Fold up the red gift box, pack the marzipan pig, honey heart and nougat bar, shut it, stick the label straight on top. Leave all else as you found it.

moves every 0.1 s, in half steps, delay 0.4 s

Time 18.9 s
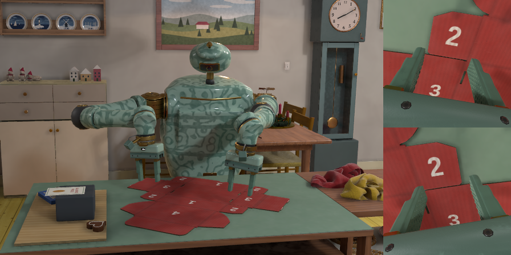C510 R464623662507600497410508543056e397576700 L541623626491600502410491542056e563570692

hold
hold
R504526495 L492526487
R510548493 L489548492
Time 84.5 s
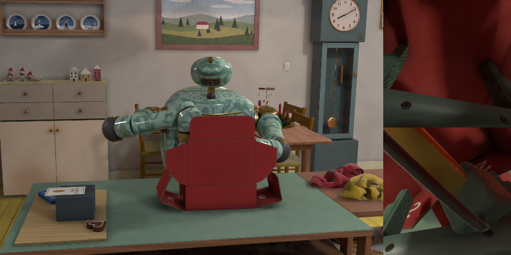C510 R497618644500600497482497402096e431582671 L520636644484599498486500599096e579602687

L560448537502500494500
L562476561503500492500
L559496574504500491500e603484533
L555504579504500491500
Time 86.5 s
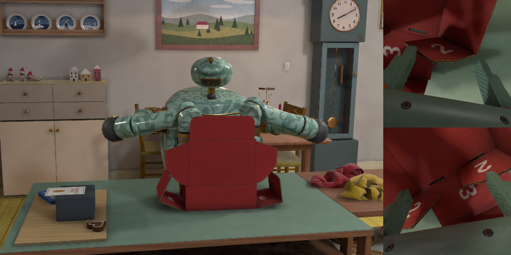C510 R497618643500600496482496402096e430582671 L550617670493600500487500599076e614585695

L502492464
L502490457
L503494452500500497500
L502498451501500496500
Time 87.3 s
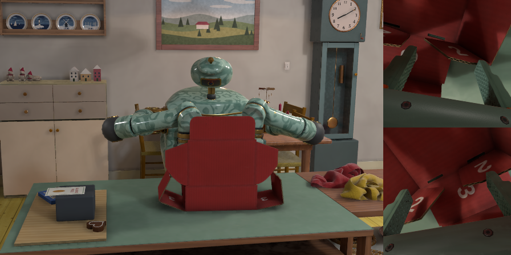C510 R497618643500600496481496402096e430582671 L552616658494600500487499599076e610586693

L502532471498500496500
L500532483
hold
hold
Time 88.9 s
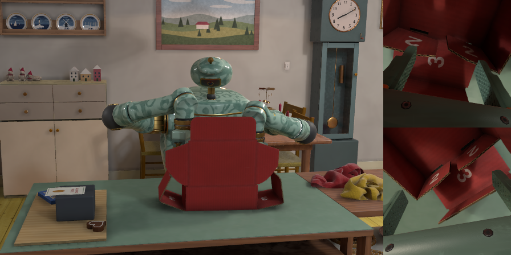C510 R495605642503600502460503408110e431571672 L553617647499600501487499599076e602585689

R491504486504534495500
R489504484506536495500
R489504484506536495500e500492503
R489504484504534495500 Le526524509
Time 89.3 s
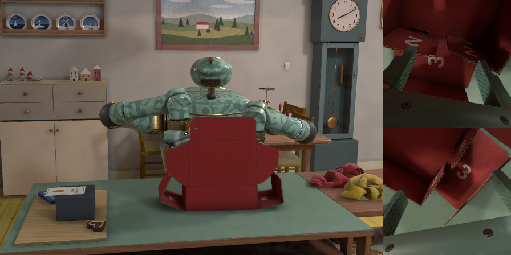C510 R493605639508600504437508423110e428570674 L553617647499600501487499599076e602585690

R489504484504534495500
R489504484504536495500
R489502484504536495500
R489504484505536494500
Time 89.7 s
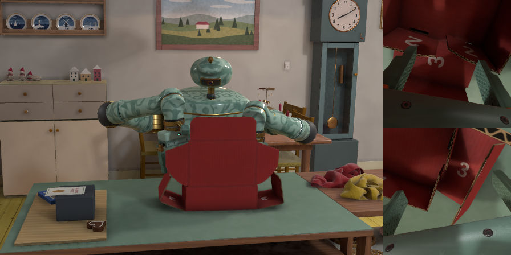C510 R491605637513599505419513443110e426569675 L553617647499600501487499599076e602585690

R490504483505536494500
R489504484505534496500
R491504486504530498500
R494504488502518497500
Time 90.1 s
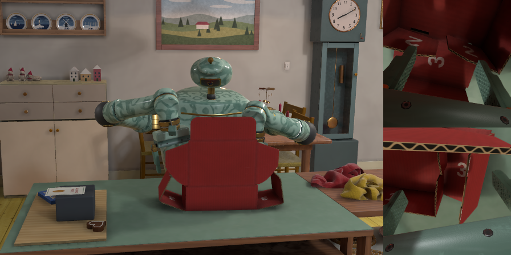C510 R488604635517598503407517468110e424569676 L553617647499600501487499599076e602586689

hold
hold
hold
hold
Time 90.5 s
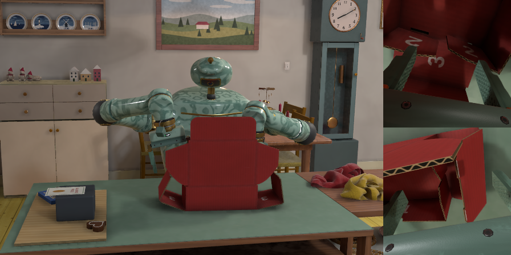C510 R487604633520598502403521490110e422568677 L553617647499600501487499599076e602586689

hold
R499508494
hold
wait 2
R501532496
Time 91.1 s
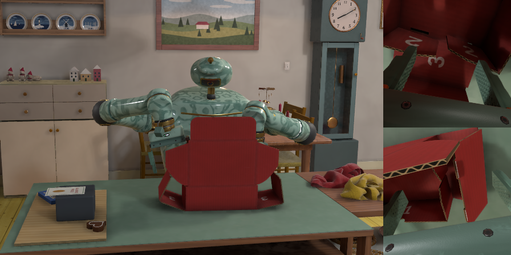C510 R486604632521598502403522493110e421568677 L553617647499600501487499599076e602586689

R504560495
R504578495500498500500
R502584497
R502580497500498500500
R504564495
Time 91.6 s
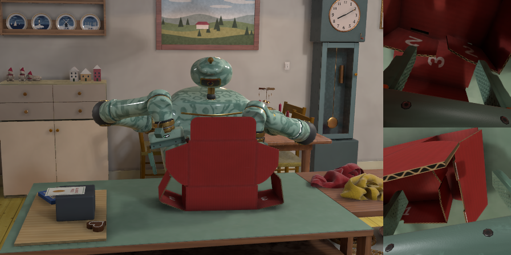C510 R486605632521598501403522493110e421570677 L553617647499600501487499599076e602586689

R512526497499500492500
R521488498496502485500
R524472498491504478500
R524470498486504475500
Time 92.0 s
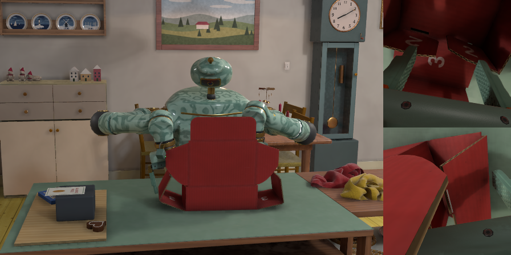C510 R487621633521598502403521492110e419579677 L553617647499600501487499599076e602586689

R521470498485506474500
R522472497482508474500
R524476495482510474500
R524482498484510475500
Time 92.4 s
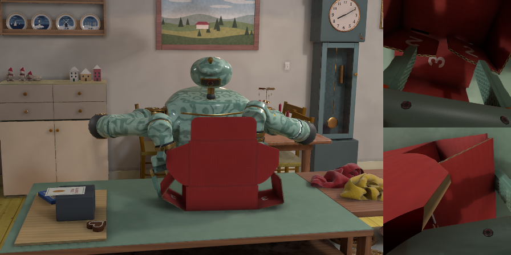C510 R490623633528596499404527492110e417581678 L553617647499600501487499599076e602586689

R522486497484510475500
R521490498484512475500
R520494497486512475500
R515500496490510477500
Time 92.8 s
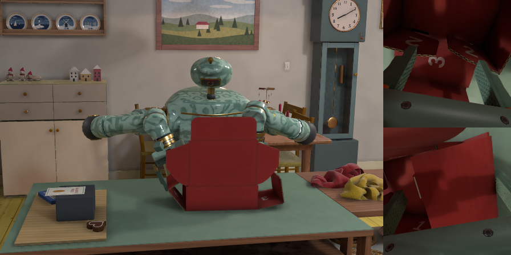C510 R495616633545588484411544492110e410583682 L553617647499600501487499599076e602586689

R508502496492506487500
hold
R502506494501500498500
hold
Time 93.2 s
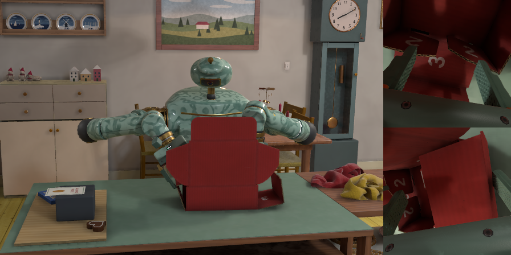C510 R500612634557576468419558493110e405587686 L553617647499600501487499599076e602586689

hold
R499506494501500498466
hold
hold
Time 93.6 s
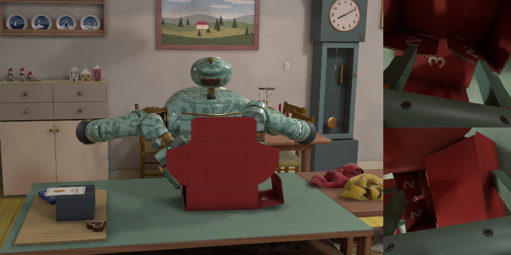C510 R501611634562569462424564493110e404588688 L553617647499600501487499599076e602586689

hold
hold
hold
R492516494499500514460
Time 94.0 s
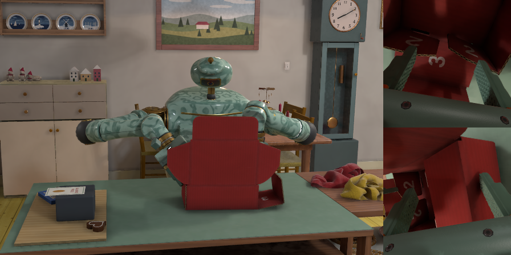C510 R501611634562569463424564493077e404588688 L553617647500600500487500599076e602586690

R482526494498498529460
R483526492498500536460
R494524495498500536478
R499522494497500538500
R504520495497500538500
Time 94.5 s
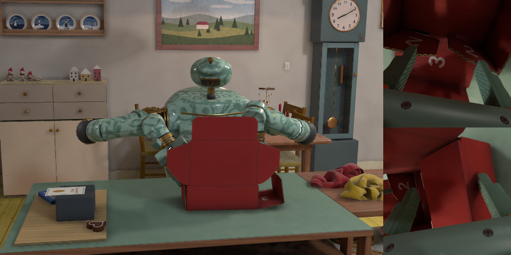C510 R501613634559572462421561493076e404587687 L553617647500600501487499599076e602585689

R504520495498500536500
R504522495498500536500
R504528495498500536500
R502534494499500532500
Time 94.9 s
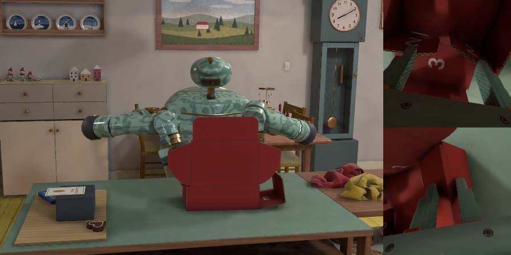C510 R498617633534585460406533491024e410583682 L553617647500600500487500599076e602586689

R502542494500500520500
R499550494
R496552495501500506500
R490548493500500510500
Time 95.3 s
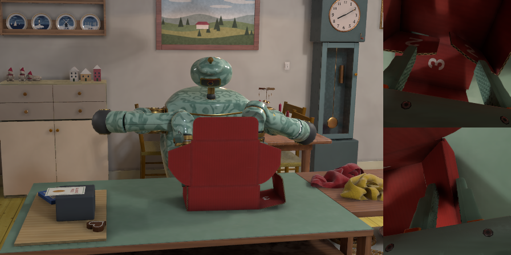C510 R499620633509590458401506491024e421576676 L553617647500600500487500599076e602586689

R484538488500500520500
R476530485500500527500
R477524488499500524500
R481524488498500519500
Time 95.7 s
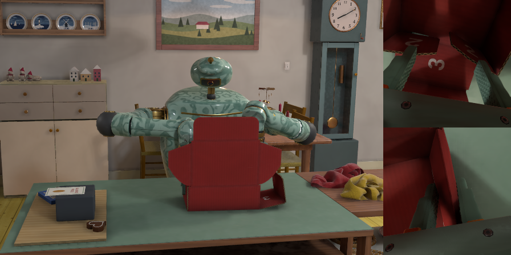C510 R499627633502590457400498491025e425578674 L553617647500600500487500599076e602586690

R484530491500500513500
R487536490
R489536492
hold
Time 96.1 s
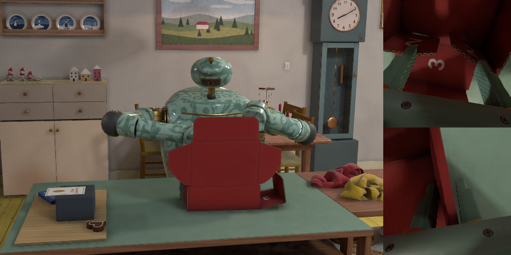C510 R496631632488589456402482491024e430577672 L553617647499600500487500599076e602586690

hold
R488534489
R488536489
R488538489
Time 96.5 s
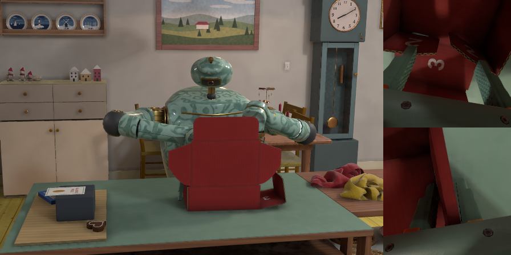C510 R495632633485589456403479490025e431577671 L553617647499600500487499599076e602586689

R488540489
hold
hold
hold
R488538489
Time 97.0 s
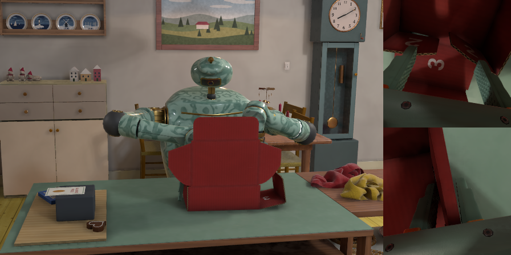C510 R495632633485589457403479490025e431577671 L553617647499600501487499599076e602586689

R488538489498500503519 L498524493500500497535
R491534488498500499500 L498504493
R496530489499500492500 L498484493
R498524489497500488500 L499458492502494501500e529448514
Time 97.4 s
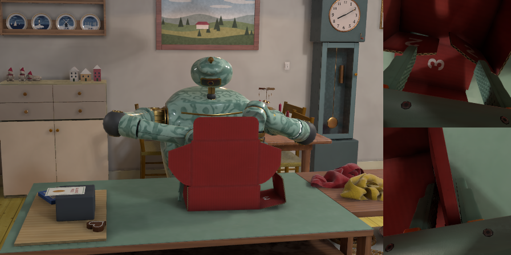C510 R495633633485589457403479490025e431577671 L553617647499600501487499599076e602586689

R499518492496500489500 L500444493500486503500
R499518492496500492500 L504462491502478504500
L506488489505470504500
L504500488505466504500
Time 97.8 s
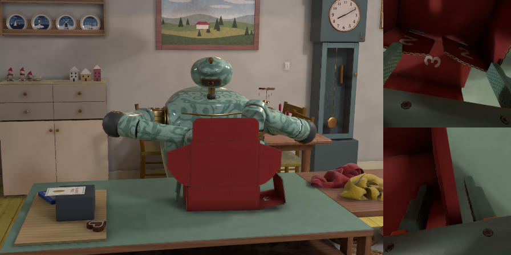C510 R495633633487590458402481490044e430578672 L553616647500600500486500599110e602583689

R493520492 L504504488505466504500
L506504489505466504500
L506506489505466504500
L504504488504466505500
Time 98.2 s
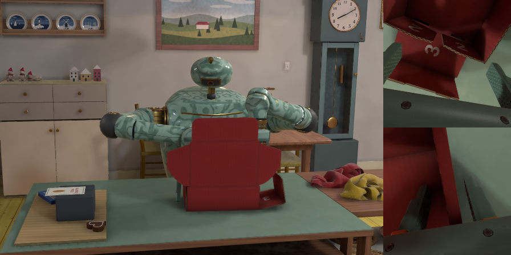C510 R496633632493591458401488491044e428579672 L555606647498600501470498595110e602574691

L505504486504466505500
L507504488505466504500
L506504489505466504500e533506512
L504504488505466504500e532510511
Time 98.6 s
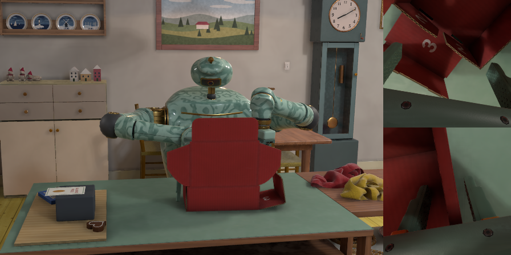C510 R496633632493591458401488491044e428579672 L556606646494600503446494584110e604571692

L505504486505466504500
L505504486504466505500
L504504488504466505500
L506504489505466504500
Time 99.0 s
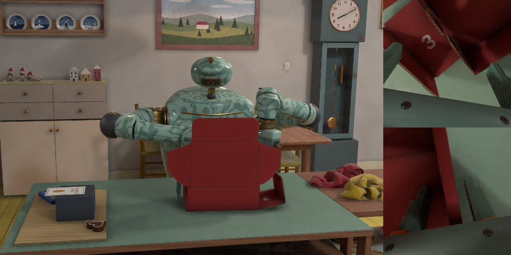C510 R496633632493591458401488491044e428579672 L558605645490599504426490567110e606571692

L505504486505466504500
L505504486503466502500
L505502486503466502500
L507502488504466505500
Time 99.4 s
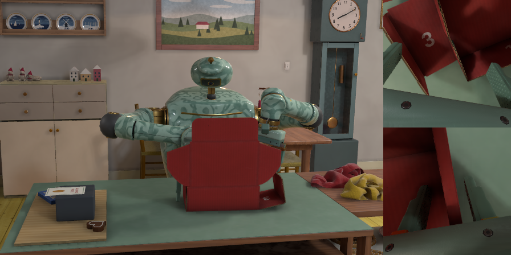C510 R496633632493591458401488491044e428579672 L560605643485599503412485545110e608571693

L505504486504466505500
L504504488505468504500
L504504488505470504500
L503504490503480502500
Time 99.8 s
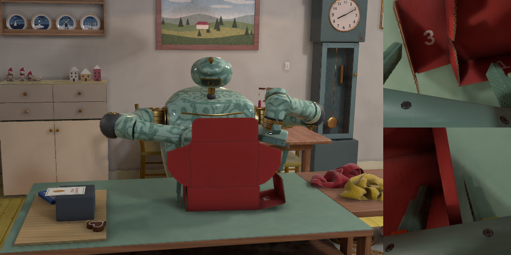C510 R496633632493591458401488491044e428579672 L561605642482598501403483520110e610569695

L500504493502492501500
L498504493
hold
hold
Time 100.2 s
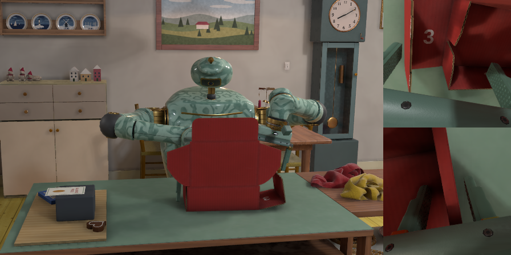C510 R496633632493591458401488491044e428579672 L563605640479598499402479494110e612568696

hold
L498506493
L497508490
hold
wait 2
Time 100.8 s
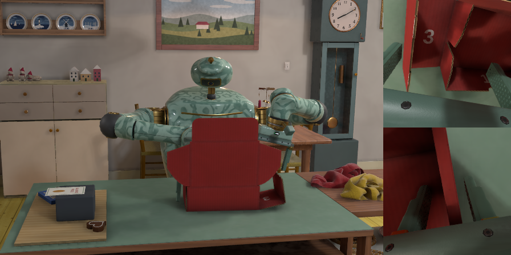C510 R496633632493591458401488491044e428579672 L563605640478598498403478491110e612568696

L499524492
L502546491
L503564490
L503572490
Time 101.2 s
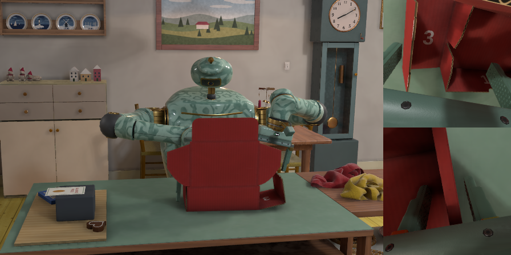C510 R496633632493591458401488491044e428579672 L563605640478598498403478491110e612568696

L503576490
L503574490
L502564491498502499500
L499548492
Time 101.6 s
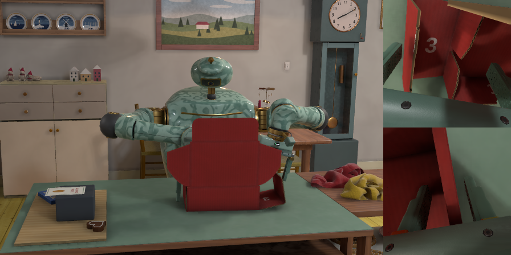C510 R496633632493591458401488491044e428579672 L564615639479598498403478491110e613573696

L489516492500500500500
L476484492499498504500
L473464492493498512500
L475456494486498522500
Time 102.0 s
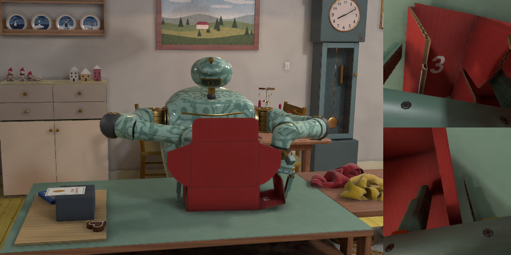C510 R496633632493591458401488491044e428579672 L565629639479598498403479492110e615582696

L475460494481494526500
L472466494478492526500
L470470493476490525500
L470476493476488525500
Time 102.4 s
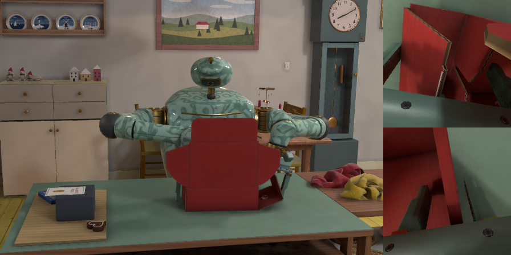C510 R496633632493591458401488490044e428579672 L562624638473596494404473492110e615582696

L472482491478488523500
L473486492479488524500
L476490492479486524500
L480496493482486521500
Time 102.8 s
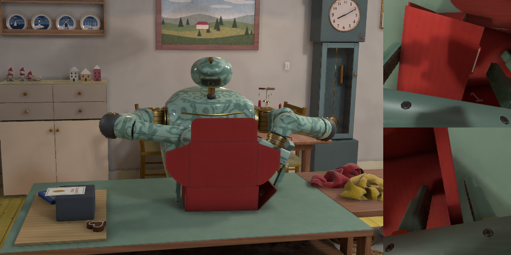C510 R496633632494591458401488490044e428579673 L557617638459589477410457492110e623584700

L486502495489492514500
hold
hold
hold
